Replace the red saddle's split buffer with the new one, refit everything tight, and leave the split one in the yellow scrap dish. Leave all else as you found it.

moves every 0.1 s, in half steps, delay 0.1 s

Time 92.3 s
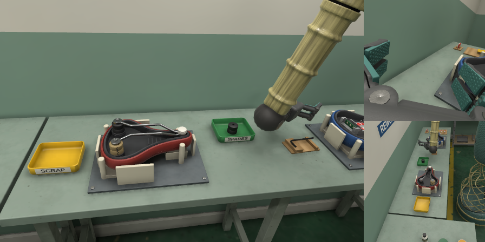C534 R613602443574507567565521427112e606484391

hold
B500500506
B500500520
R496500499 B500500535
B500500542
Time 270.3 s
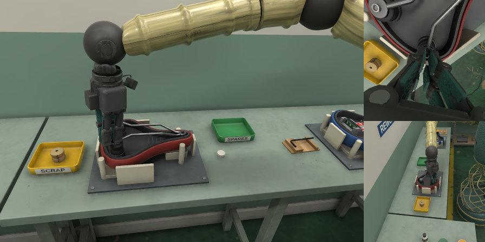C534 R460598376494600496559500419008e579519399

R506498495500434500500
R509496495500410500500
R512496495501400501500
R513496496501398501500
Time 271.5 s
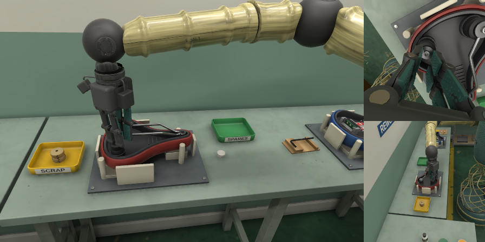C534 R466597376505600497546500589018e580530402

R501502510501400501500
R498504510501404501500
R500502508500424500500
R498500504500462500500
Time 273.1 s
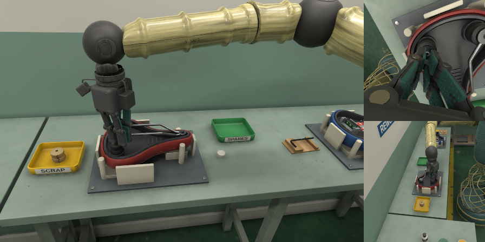C534 R466598376505600496554501584008e580530402

R492502494501602499500
R490502495499604499500
R490502498499604499500
R490502501499602499500
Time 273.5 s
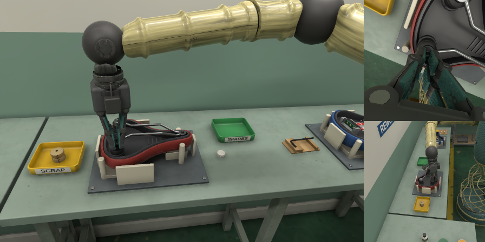C534 R463598374501600494598500521009e580528401

R490502504500602500500e497484497
R490502506500604497500
R493502507499600499500
R493502507500594500500
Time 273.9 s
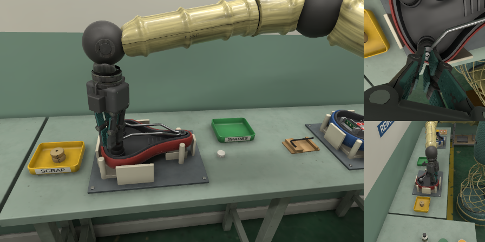C534 R461598375497600495585500447009e579523400

R497502505500562500500
R499502501499524499500
hold
hold
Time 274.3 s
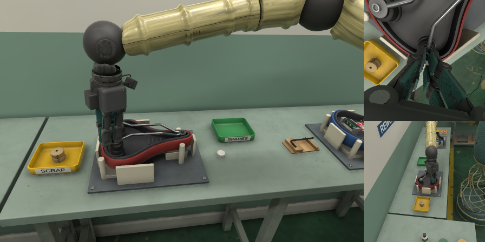C534 R460598376495600496559500419008e579519399

R500500497500498500540
R503496500500498500540
R515486505501492499540
R532476512503484497528
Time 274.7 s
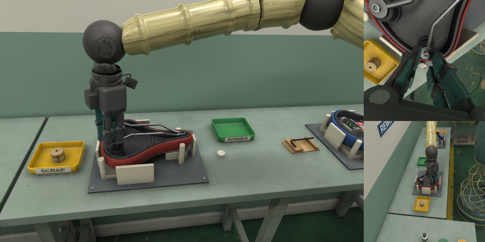C534 R461597376495600496560500420034e579519399

R561472521504470496500
R588474529506452495500e572484532
R606482534504432496500e594496542
R613494533503416497500
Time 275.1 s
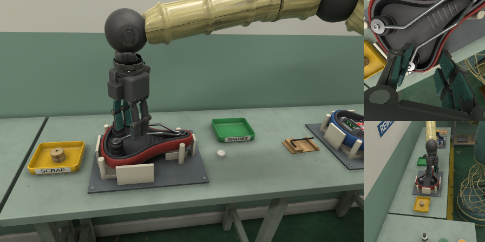C534 R476592381499600500581501441050e590515404

R613502533501408499500
R613504531500404500500
R613504531500402500500
R616506531500404500500e617524527
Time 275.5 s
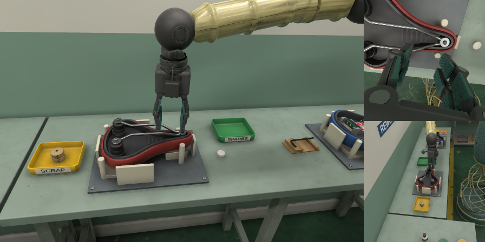C534 R501592388499600500600501507050e614517413

R613508531500406500500e615528521
R609514529501410499500e608526513
R595532525501428499500
R577554520499448499500
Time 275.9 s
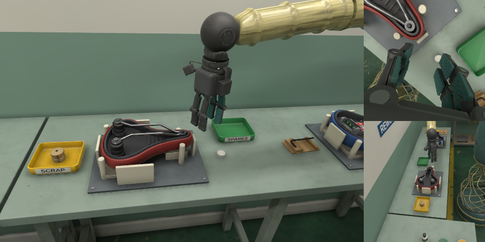C534 R525595394499600501573500569050e640522418

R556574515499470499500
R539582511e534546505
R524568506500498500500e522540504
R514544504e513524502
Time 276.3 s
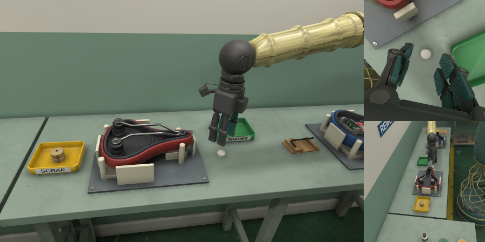C534 R537612397499600500558501581050e654533419

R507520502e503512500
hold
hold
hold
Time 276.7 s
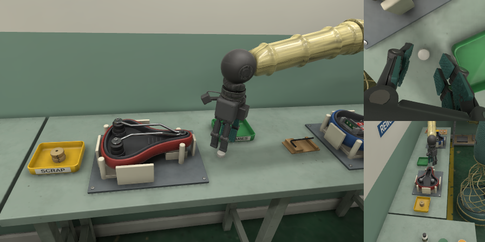C534 R538615398499600500558500581050e654534419

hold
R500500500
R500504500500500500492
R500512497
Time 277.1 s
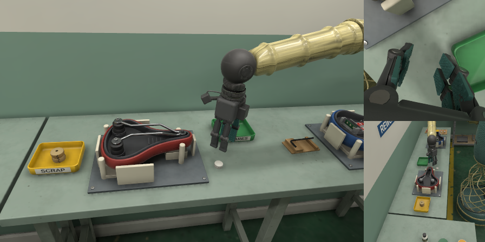C534 R538615398499600500558500581049e654534419

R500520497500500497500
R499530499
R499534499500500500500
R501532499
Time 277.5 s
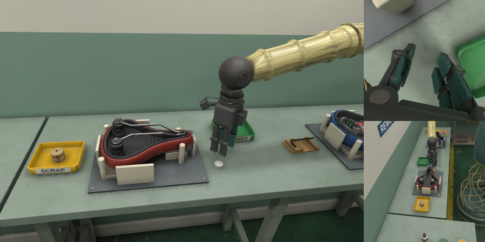C534 R538620397501600500558500581042e653536419

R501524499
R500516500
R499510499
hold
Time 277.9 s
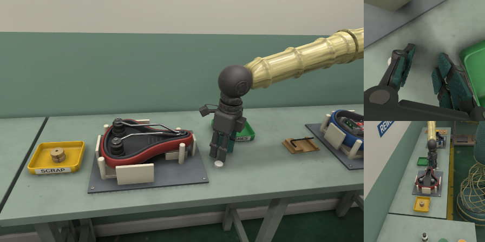C534 R538625397500600500558500581042e652539419

hold
hold
R500486500500500500508
R500470500
R500456500e510482499
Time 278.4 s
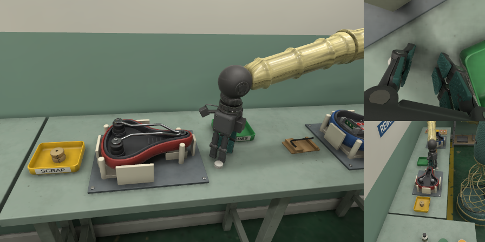C534 R538623397500600500558500581050e653537419

R500450500
R500456500
R500468500
R499482501
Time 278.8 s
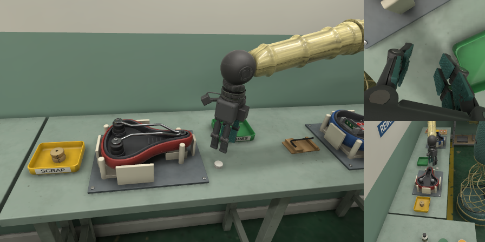C534 R538614397500600500558500581050e654533419

hold
hold
hold
R496504487500514500500
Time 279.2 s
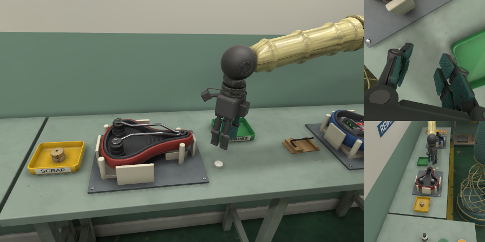C534 R538612397500600500558500581050e654532419

R493508474500530500500
R487516461501548499500e479510503
R484520452501560499500
R486518457500554500500
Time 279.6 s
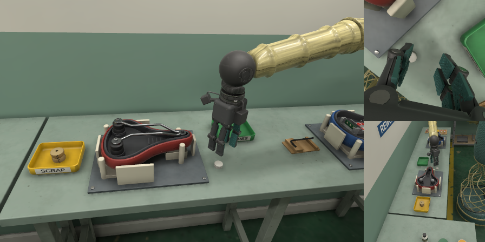C534 R536615391500600500578500562050e651533419

R490512471500538500500
R495506486500518500500
hold
hold
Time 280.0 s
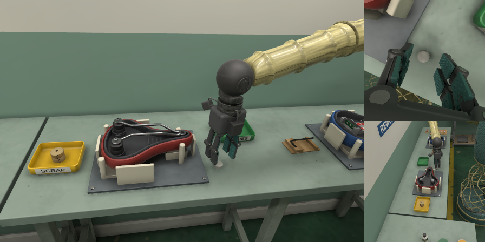C534 R534617386500600501591500542050e646534419

hold
R500510497499500501492
R500520497497502500500
R500528497
R500532497500500500500
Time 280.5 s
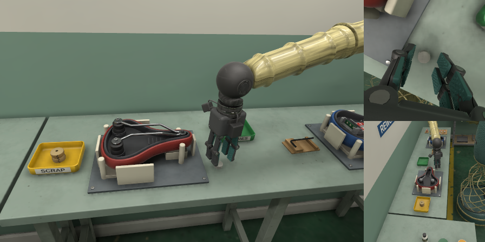C534 R534620385500600500591500541042e646535419

R500526497
R500516500
R500508500
hold
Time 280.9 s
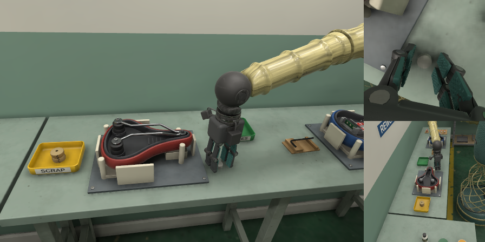C534 R534625385500600500591500541042e645538420

hold
R500498500500500500460
R499498501500500500460
R497498500500500500463
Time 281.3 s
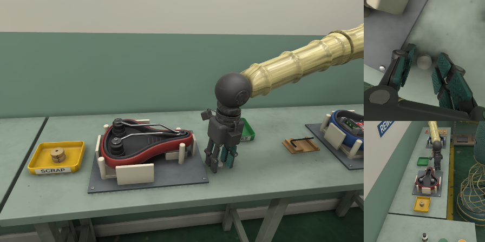C534 R534625385500600500591500541037e645538420

R499496499e500504500
R500478500500502500500e501494499
R497454503500506500500e500476497
R490424504500518500500e503458497
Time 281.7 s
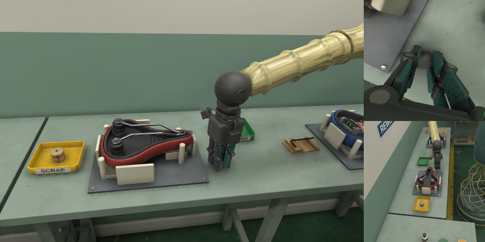C534 R534623385500600500591500541022e646538420

R483402505501528499500e493450495
R470404508501530499500e478446493
R457418509500528500500e466452492
R441442512500520500500e455468495
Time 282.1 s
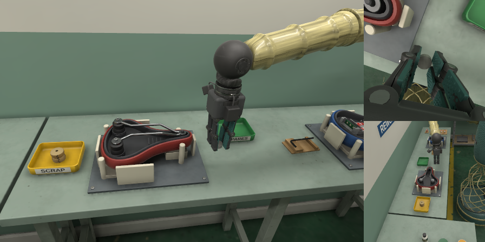C534 R530604386500600500597500524022e644527419

R428466513500512500500e437486495
R424482511
R430490512
R447494510
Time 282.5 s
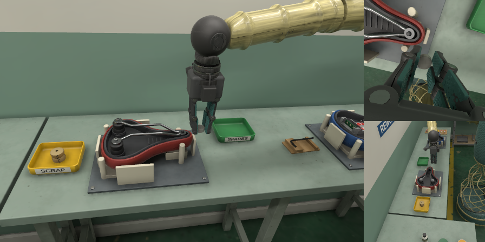C534 R515595389500600500599500513022e631523417

R467496505
R486498502
R496498501
R499500499
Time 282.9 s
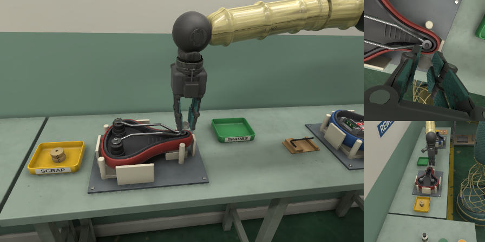C534 R507594390500600500599500513022e624522416

hold
R500500500
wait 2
R501500501
hold
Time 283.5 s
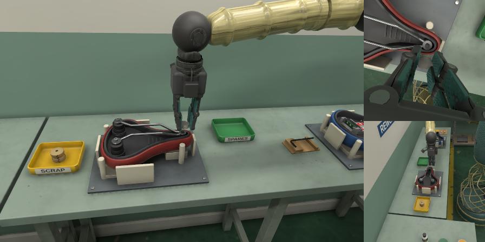C534 R507594390500600500599500513022e624522416

hold
hold
R498504504
R498508513
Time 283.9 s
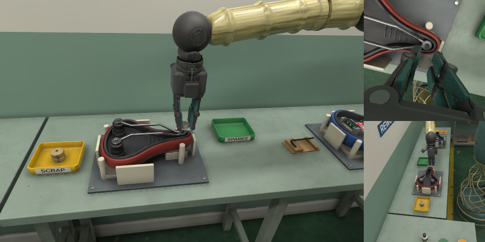C534 R507594391500600500599500514022e624522416

R498516518
R498522518
R499524514
R498524507500500500500
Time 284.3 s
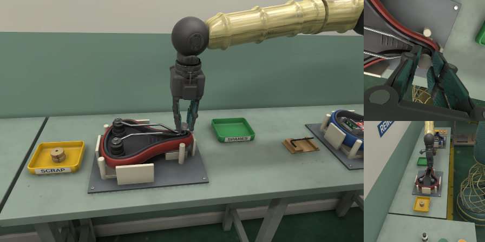C534 R507598395500600500599500513022e624524417

R497520503
R499518501
R500516500
R501510499
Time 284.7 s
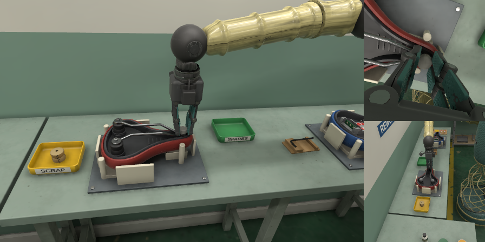C534 R506602395500600500599500513022e623526417

hold
hold
R501514499e499512501
R501518499e503518503
R501526499
